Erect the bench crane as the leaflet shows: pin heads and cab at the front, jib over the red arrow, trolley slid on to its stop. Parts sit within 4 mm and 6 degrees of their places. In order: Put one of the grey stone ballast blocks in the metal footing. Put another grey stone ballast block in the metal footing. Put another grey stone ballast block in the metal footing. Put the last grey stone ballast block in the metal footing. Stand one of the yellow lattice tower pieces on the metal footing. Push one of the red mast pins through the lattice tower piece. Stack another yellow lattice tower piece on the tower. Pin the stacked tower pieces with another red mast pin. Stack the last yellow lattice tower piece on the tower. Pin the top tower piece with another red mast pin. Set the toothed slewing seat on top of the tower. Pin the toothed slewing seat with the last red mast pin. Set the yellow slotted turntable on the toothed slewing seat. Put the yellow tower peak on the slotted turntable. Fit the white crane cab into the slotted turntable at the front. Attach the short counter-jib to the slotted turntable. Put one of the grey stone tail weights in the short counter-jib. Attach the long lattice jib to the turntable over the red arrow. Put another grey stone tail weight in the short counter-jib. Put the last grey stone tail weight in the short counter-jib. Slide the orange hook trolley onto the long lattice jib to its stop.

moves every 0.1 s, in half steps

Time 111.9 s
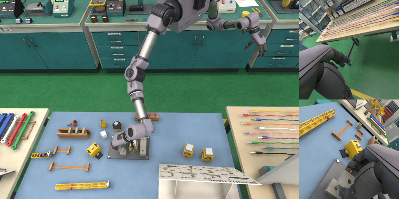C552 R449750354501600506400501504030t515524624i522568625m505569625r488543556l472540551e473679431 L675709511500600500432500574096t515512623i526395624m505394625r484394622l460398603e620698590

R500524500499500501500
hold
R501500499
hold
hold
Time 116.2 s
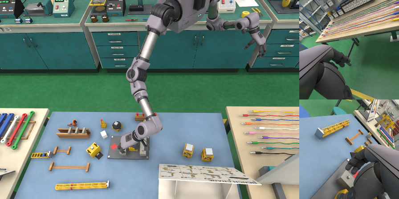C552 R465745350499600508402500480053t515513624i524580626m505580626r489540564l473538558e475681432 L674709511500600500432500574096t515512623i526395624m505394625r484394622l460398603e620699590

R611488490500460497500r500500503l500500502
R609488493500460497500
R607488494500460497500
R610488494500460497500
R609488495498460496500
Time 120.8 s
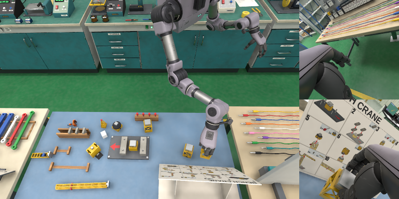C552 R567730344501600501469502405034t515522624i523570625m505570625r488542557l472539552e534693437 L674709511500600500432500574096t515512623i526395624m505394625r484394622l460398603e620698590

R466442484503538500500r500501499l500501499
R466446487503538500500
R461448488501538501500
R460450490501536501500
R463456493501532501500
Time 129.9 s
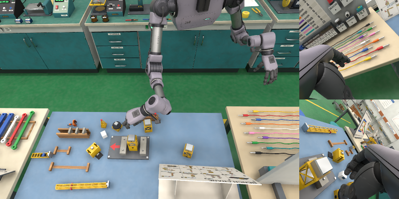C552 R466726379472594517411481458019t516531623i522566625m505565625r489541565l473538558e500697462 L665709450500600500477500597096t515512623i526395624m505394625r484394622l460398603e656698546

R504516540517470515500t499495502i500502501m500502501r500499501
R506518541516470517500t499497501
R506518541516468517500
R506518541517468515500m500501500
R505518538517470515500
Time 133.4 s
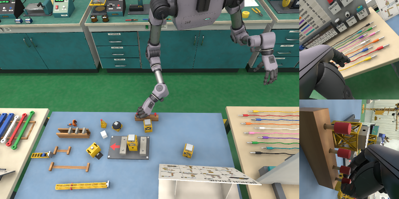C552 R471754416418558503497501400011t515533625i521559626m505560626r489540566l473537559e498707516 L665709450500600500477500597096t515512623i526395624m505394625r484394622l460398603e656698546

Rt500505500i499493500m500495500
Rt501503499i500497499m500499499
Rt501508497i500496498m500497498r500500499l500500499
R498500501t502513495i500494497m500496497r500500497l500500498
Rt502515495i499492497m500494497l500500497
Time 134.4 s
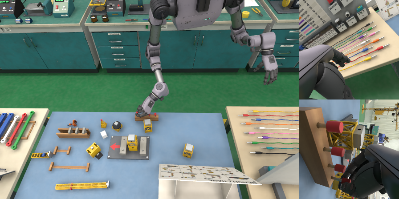C552 R471750416419558503497501400008t515535624i521558626m505558625r489540560l473537554e498707516 L665709450500600500477500597096t515512623i526395624m505394625r484394622l460398603e656698546

R498436500495504497500r500501497l500501498
R497436497489510493500
R495452497483516487500
R494474492478520482500r500501499l500501498
R490488489476522479500
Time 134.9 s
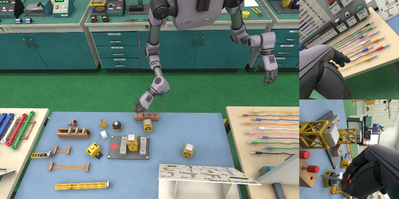C552 R470739415426567504484488402008t515535624i521558626m505558625r488541557l473539552e496707517 L665709450500600500477500597096t515512623i526395624m505394625r484394622l460398603e656698547

R489498487476522479500
R491504485476522479500r500501499l500501499
R491506487476522479500
R492508490474522479500
R492510490475522477500
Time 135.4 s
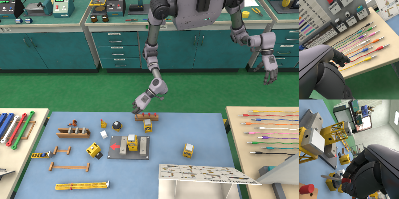C552 R468741412440580501462473412008t515535624i521558626m505558625r488542556l472540551e493707513 L665709450500600500477500597096t515512623i526395624m505394625r484394622l460398603e656698547

R494510490477522478500
R494510490477522478500
R494510490477522478500
R494512492477520478500
R492510490477520478500
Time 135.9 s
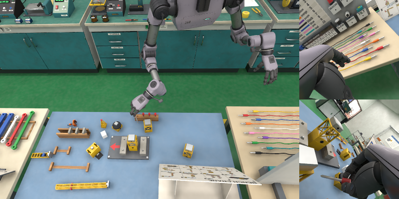C552 R467744409457590493440466428008t515535624i521558626m505558625r488542556l472540551e490706511 L665709450500600500477500597096t515512623i526395624m505394625r484394622l460398603e656698547

R492512490477522478500
R492510490476522479500
R494512492477522478500
R493512494475522477500
R494512492477522478500
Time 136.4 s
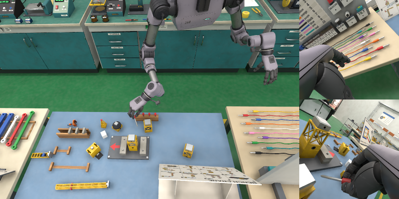C552 R466747406473594479420466450008t515535624i521558626m505558625r488542556l472540551e488706510 L665709450500600500477500597096t515512623i526395624m505394625r484394622l460398603e656698547

R494512492477520478500
R496512491477520478500
R496514493477522478500
R496514493477522478500
R496514493477522478500
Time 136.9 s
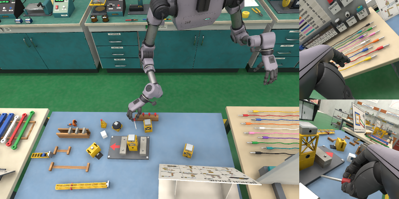C552 R465750403487592463407476472008t515535624i521558626m505558625r488542556l472540551e486705509 L665709450500600500477500597096t515512623i526395624m505394625r484394622l460398603e656698547

R496514493477522478500
R496510493477522478500
R497510489477522478500
R501514482477522478500
R505516472478520480500
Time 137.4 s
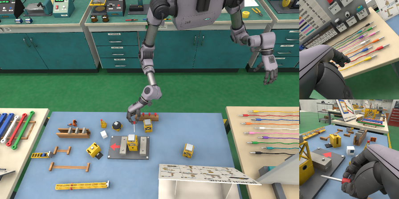C552 R465754399495584446400492496008t514535624i521558626m505558625r488542556l472540551e486705508 L665709450500600500477500597096t515512623i526395624m505394625r484394622l460398603e656698546

R507514463480518482500
R506510460485514486500
R502506459492508492500
R501502471497502497500
R500500485
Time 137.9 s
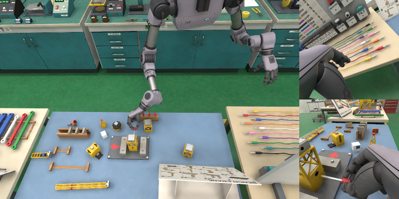C552 R466755390498579439400500504008t514535624i521558626m505558625r488542556l472540551e489706499 L665709450500600500477500597096t515512623i526395624m505394625r484394622l460398603e656699547

hold
hold
hold
R500498498500502500500
R501498494500506500500
R501498490498506500500
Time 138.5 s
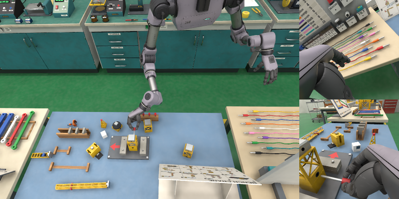C552 R466755390497579439400500506008t514535624i521558626m505558625r488542556l472540551e490706498 L665709450500600500477500597096t515512623i526395624m505394625r484394622l460398603e656698546

R501498488
R499500487
R499500489
R499500487
R499500487
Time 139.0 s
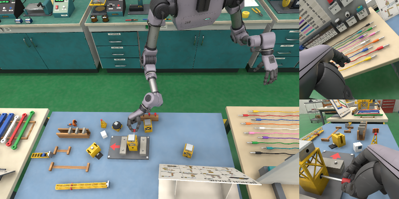C552 R466755387496579438400500507008t514535624i521558626m505558625r488542556l472540551e491706495 L665709450500600500477500597096t515512623i526395624m505394625r484394622l460398603e656698546

R499500487
R501500490
R501500490
R499500489
R499498487
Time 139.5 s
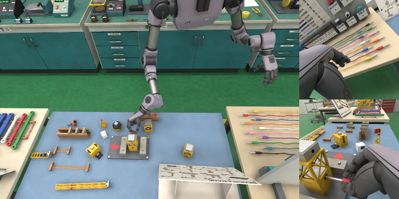C552 R466755384496579438400500507008t514535624i521558626m505558625r488542556l472540551e492706492 L665709450500600500477500597096t515512623i526395624m505394625r484394622l460398603e656698546

R499498487
R501500488i499491497m500495498r500501500
R501502490
R499500487
R499500487
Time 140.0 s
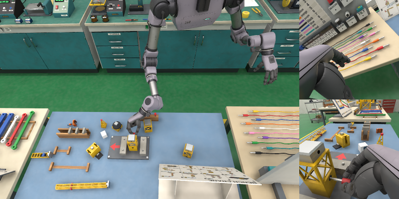C552 R466755381496579438400500507008t514535624i521557626m505558625r488543556l472540551e492706489 L665709450500600500477500597096t515512623i526395624m505394625r484394622l460398603e656698546

R499500487
R501500490
R501498490
R499500487
R499500487
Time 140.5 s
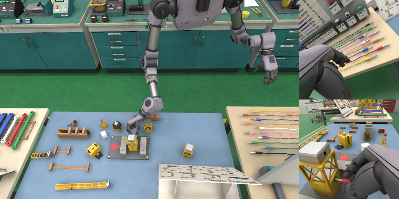C552 R466755377496579438400500507008t514535624i521557626m505558625r488543556l472540551e493705486 L665709450500600500477500597096t515512623i526395624m505394625r484394622l460398603e656698546

R499500487
R499500489
R499500489
R501500490
R501500488
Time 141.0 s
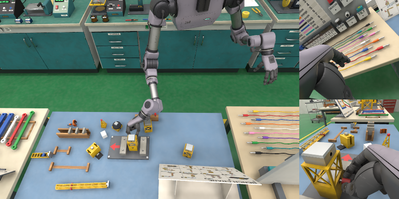C552 R465755375496579438400500507008t514535624i521557626m505558625r488543556l472540551e494704482 L665709450500600500477500597096t515512623i526395624m505394625r484394622l460398603e656698546

R501500488
R500500500
hold
R500500500
hold
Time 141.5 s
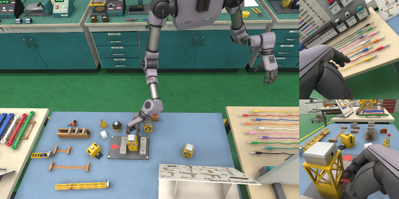C552 R465755374496579438400500507008t514535624i521557626m505558625r488543556l472540551e494704482 L665709450500600500477500597096t515512623i526395624m505394625r484394622l460398603e656698546

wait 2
R500500498t502511497i499493498m500496499
Rt501504499i500497499m500499499
Rt500499500i500501500m500501500
hold
Ri500501500m500501500
R500500500t500499500i500502500m500501500
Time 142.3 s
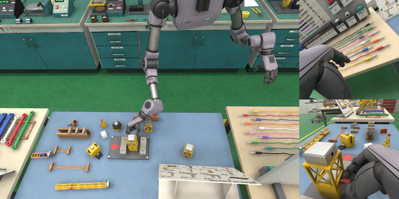C552 R465755374496579438400500507011t514533625i521558626m505560625r488543556l472540551e494704482 L665709450500600500477500597096t515512623i526395624m505394625r484394622l460398603e656698546

R499500512t500498500i500503500m500503500
R502500525t500494500i501509500m500506500r500499502l500499502
R508504535t501496500i501507500m500505500r500499505l500499504
R516506533i500504500r500499505l500499505
R522508518r500499505l500499505
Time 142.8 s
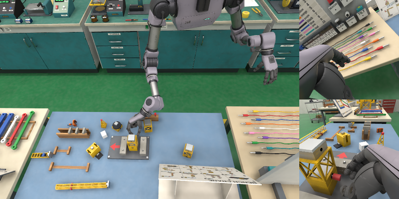C552 R468756381496579438400500507023t515528625i522566626m505566625r488542561l473539555e493706488 L665709451500600500477500597096t515512623i526395624m505394625r484394622l460398603e656698546

R524506504r500499505l500499504
R517504498r500498504l500499503
Rr500499503
Rl500500501
R498500500l500500501
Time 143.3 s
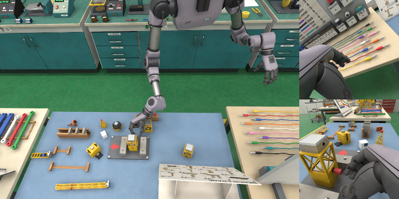C552 R470757381496579438400500507023t515528625i522566626m505566625r489540566l473538559e496706488 L665709450500600500477500597096t515512623i526395624m505394625r484394622l460398603e656698546

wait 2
R500500498
R500500494
R498500491
R499500489
R500502492
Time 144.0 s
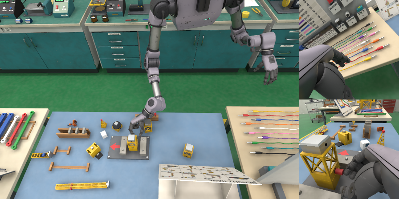C552 R470757379496579438400500507023t515528625i522566626m505566625r489540566l473537560e496706487 L665709450500600500477500597096t515512623i526395624m505394625r484394622l460398603e656698546

R500502492
R500500492
R500500498
hold
hold
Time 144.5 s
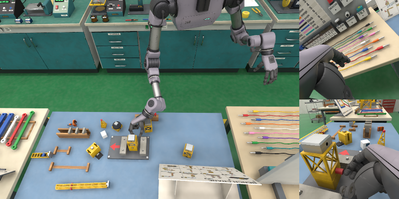C552 R470757379496579438400500507023t515528625i522565626m505566625r489540566l473537560e496706486 L665709450500600500477500597096t515512623i526395624m505394625r484394622l460398603e656698547

hold
Ri500500499
R500498498
hold
Ri500501500
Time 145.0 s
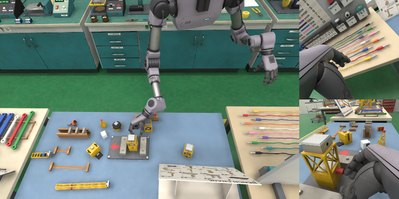C552 R470757378496579438400500507023t515528625i522565625m505566625r489540566l473537560e496706486 L665709450500600500477500597096t515512623i526395624m505394625r484394622l460398603e656698546

R499492510t500496500i500505500m500504500
R499482527502500500500t500493500i501509500m500507500
R494462530508500500500t500490500i501511501m500510500
R491438518516498500500t500489500i501510501m500511500
R501424504527494501500i501507500m500508500
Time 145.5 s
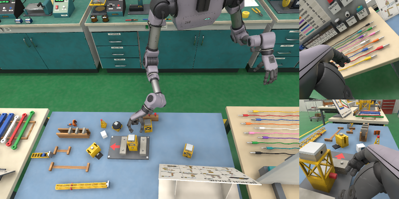C552 R469749384496582443400500507044t515518625i523577626m505576625r489540566l473537560e493706490 L665709451500600500477500597096t515512623i526395624m505394625r484394622l460398603e656698547

R520426503535492501500t500495500m500505500
R537440516539490500500
R544458530541490500500
R543476542541488502500
R544486546541488502500
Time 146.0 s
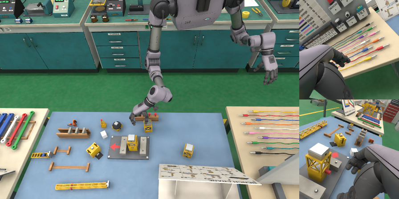C552 R477736390499596471400499498053t515513625i524581625m505581625r489540566l473537560e498706485 L665709450500600500477500597096t515512623i526395624m505394625r484394622l460398603e656698546

R542494546539488502500
R537500540535490501500
R529502532529492501500
R519502523520494501500
R511502513512496501500
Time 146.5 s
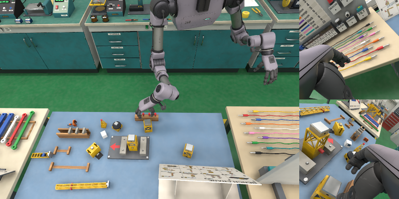C552 R486736400500600498401499489053t515513625i524581625m505581625r489540566l473537560e506706484 L665709450500600500477500597096t515512623i526395624m505394625r484394622l460398603e656699546

R505502505
hold
hold
R501516488
R504532478500500498500
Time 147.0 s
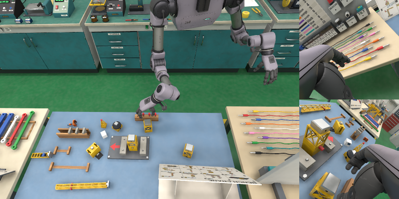C552 R486737400499600500401499488053t515513625i524581625m505581625r489540566l473537560e506706483 L665709450500600500477500597096t515512623i526395624m505394625r484394622l460398603e656698546

R504544476
R503548480t500503500i500498500m500498500
R501546488t500507500i499495500m500495500
R500534494t500510500i499492500m500491500
R500518498t500511500i499490500m500490500
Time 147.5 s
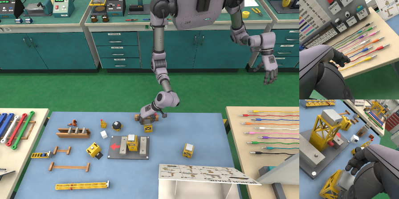C552 R487748396500600501401500488042t515519625i523576625m505576625r489540566l473537560e508705480 L665709450500600500477500597096t515512623i526395624m505394625r484394622l460398603e656698547

R500506500t500504500i500496500m500495500
Rt500500499i500501500m500499499
Rt501509498i500497500m500496499r500500499l500500499
Rt502518496i499492499m500492498r500500497l500500497
Rt502524494i499489498m500489497
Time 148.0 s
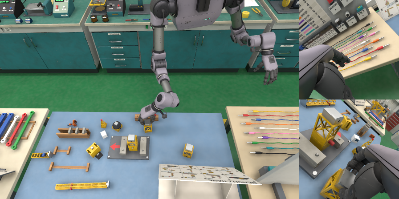C552 R487749396500600500401500488034t515523624i523572625m505572625r489540564l473538558e508706481 L665709450500600500477500597096t515512623i526395624m505394625r484394622l460398603e656698546

Rt502522494m500489496r500500497l500500497
Rt502523493i499488497m500487496r500500497l500500498
R500498500l500500498
R500482500t502522494r500500497l500500498
R499462498500496500500
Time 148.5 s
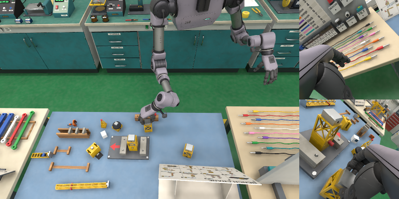C552 R487747396500600500401500488033t515524624i523572625m505571625r489540560l473538554e508706481 L665709451500600500477500597096t515512623i526395624m505394625r484394622l460398603e656698546

R496442493498486500500r500501497l500501498
R493434488500478498500
R487438484500470498500
R483446477500464498500r500501498l500501499
R480452474500462498500
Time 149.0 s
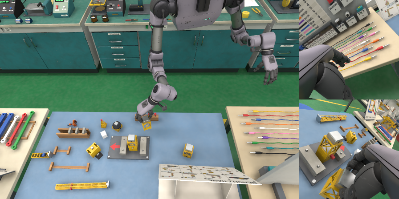C552 R484732392502600501406502465033t515524624i523572625m505571625r488542557l473539552e502705480 L665709450500600500477500597096t515512623i526395624m505394625r484394622l460398603e656698547

R480450472500462498500
R481450470500464500500r500501500l500501499
R482450473500464500500
R482448473499462498500
R482450473499462498500
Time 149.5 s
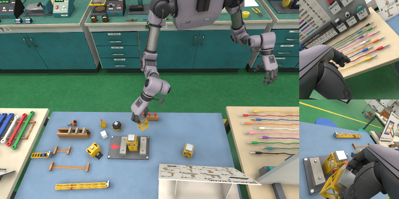C552 R480719385502600501424503435033t515524624i523572625m505571625r488543556l472540551e490702477 L665709450500600500477500597096t515512623i526395624m505394625r484394622l460398603e656698547

R482450473500464500500
R482450473500464500500
R481452470500462500500
R479456468500464500500
R476460463498464500500
